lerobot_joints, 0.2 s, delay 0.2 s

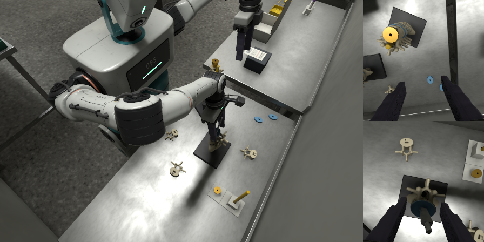R joints 118 0 -114 101 -81 64 93, 420 54 189, 26 1 -97, 6 -100 0, 61. L joints 134 76 -97 124 111 -107 -129, 344 329 365, 20 1 -98, -1 100 0, 65. Torso joints 341. Base. Camera 495 -337 873, -28 43 -86, 82 58 2
{"right_j1.pos": 117.6, "right_j2.pos": 0.0, "right_j3.pos": -113.7, "right_j4.pos": 100.7, "right_j5.pos": -81.2, "right_j6.pos": 64.0, "right_j7.pos": 93.0, "right_grip.pos": 48, "left_j1.pos": 134.5, "left_j2.pos": 76.1, "left_j3.pos": -96.6, "left_j4.pos": 124.1, "left_j5.pos": 111.1, "left_j6.pos": -106.6, "left_j7.pos": -128.6, "left_grip.pos": 51, "t1.pos": 341.3, "forward.pos": 0.0, "left.pos": 0.0, "turn_left.pos": 0.0}

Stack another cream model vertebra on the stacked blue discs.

{"right_j1.pos": 123.5, "right_j2.pos": 4.2, "right_j3.pos": -105.7, "right_j4.pos": 98.3, "right_j5.pos": -72.5, "right_j6.pos": 72.6, "right_j7.pos": 83.4, "right_grip.pos": 60, "left_j1.pos": 134.5, "left_j2.pos": 76.0, "left_j3.pos": -96.6, "left_j4.pos": 124.1, "left_j5.pos": 111.1, "left_j6.pos": -106.6, "left_j7.pos": -128.6, "left_grip.pos": 51, "t1.pos": 341.4, "forward.pos": -0.1, "left.pos": 0.0, "turn_left.pos": 0.0}
